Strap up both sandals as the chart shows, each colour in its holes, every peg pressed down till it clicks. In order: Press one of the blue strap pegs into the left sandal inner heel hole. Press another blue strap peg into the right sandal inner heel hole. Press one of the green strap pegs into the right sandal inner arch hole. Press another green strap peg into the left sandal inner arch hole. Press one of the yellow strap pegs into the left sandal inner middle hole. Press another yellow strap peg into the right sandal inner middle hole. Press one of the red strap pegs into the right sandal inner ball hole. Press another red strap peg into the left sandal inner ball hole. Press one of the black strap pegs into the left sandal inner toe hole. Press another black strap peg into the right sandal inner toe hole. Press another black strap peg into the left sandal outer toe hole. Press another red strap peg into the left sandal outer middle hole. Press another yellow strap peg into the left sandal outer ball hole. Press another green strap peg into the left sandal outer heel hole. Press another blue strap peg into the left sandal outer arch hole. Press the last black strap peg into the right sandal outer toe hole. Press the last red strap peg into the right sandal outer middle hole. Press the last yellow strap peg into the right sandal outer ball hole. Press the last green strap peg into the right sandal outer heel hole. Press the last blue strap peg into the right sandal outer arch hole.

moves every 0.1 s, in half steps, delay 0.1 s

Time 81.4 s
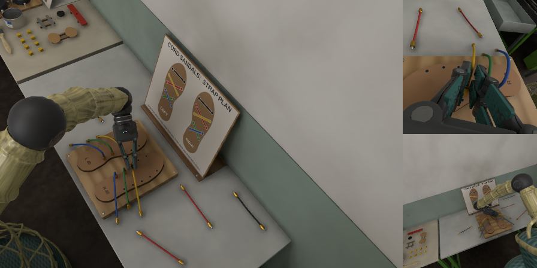C555 R458780405521560423404500474010e418663370

R500510504e488510525
R503508495500500500500
R499506497
R497504505
R497504505
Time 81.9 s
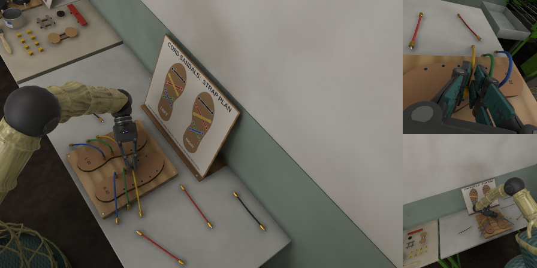C555 R458782406522555420404500473010e416665374

R497504510
R495504513
R495502516
R494500518
R494502518
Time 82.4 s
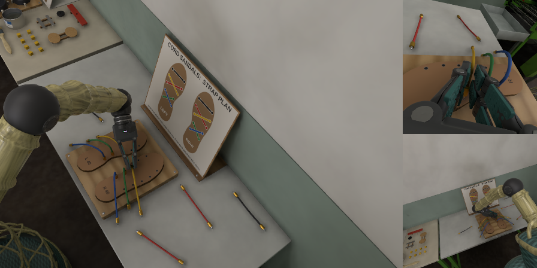C555 R458782407522554419404500473011e415665375

R495502516
R495502513
hold
hold
hold
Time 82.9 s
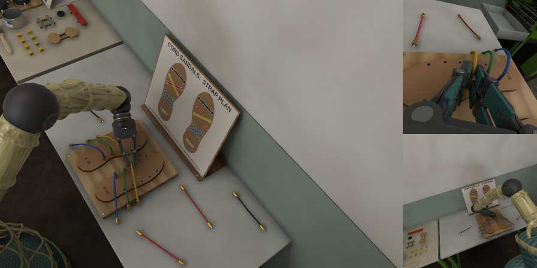C555 R457782409523555419404500473010e415666376

hold
R498506503500500500500
R500510500
R500512500
R500516500
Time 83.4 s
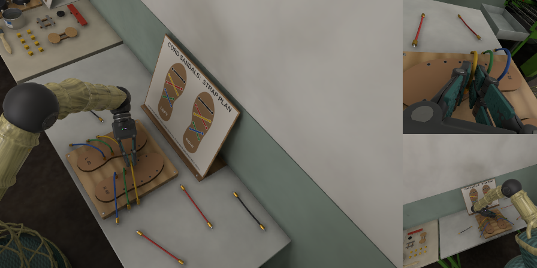C555 R457782409523554419404501473010e415666377

R500520500e511512502
R500522500499500502500
R500518500
hold
R500512500
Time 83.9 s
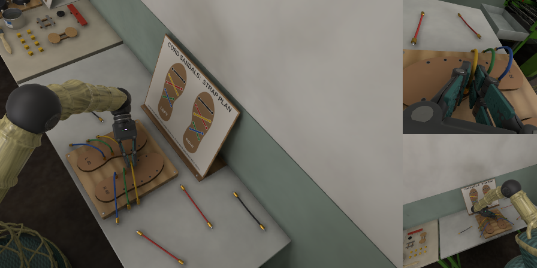C555 R457784409523553419404500473011e416668378

R500508500
hold
hold
R500500500500500500500
hold
hold
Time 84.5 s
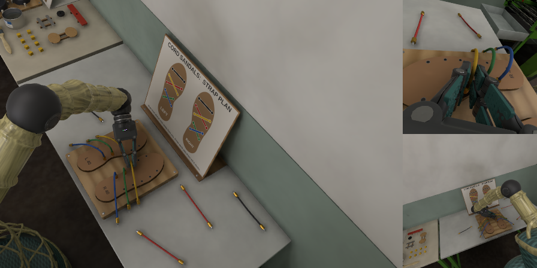C555 R458784409522553418404500473010e415668378

hold
R500500500500500500514
hold
hold
hold
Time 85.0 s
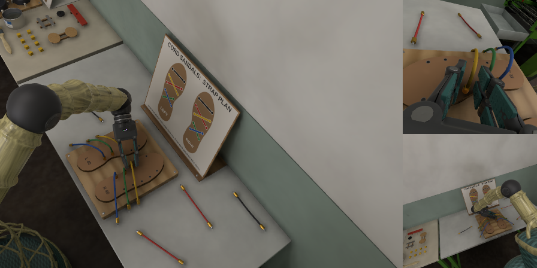C555 R458784409522553418404500473025e415668378

R500498504
R495492513502500501500
R490480524
R489460538504498500500e487488499
R497442540511496502500e492474479
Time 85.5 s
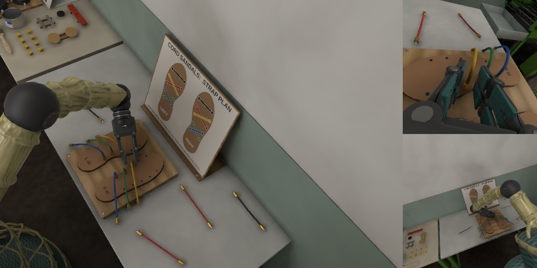C555 R456779414523555420404500473025e413666378

R515428525524494507500e508452440
R540426498540492514500e511430402
R571442465555488521500e501412375
R594464442563486523500e495414365
R610488430566484525500e506436367
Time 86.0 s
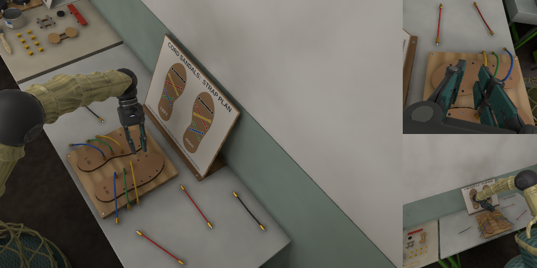C555 R470764411519584450407499464025e414648352

R619512428565484527500e529466376
R618532430558484527500e556494389
R609548436547482523500e575520403
R590568449531484514500e589544420
R573580459518486508500
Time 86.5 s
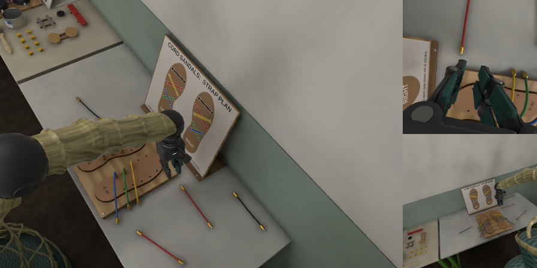C555 R498774394502600496414500450025e430649325

R556578468509490505500
R542564476503494499500
R527540486499496497500
R513520489
R506508494
